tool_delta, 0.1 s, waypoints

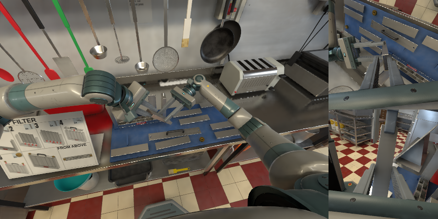R -7 508 394, -71 32 -62, -66 0 75, 41. L -52 427 356, 43 82 37, -62 57 -54, 20. Base. Head -12 49. Camera 710, 0 75 66, 100 0 0

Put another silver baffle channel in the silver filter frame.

R500500500500500500490 L500500501501500500500 B500501500 E501500
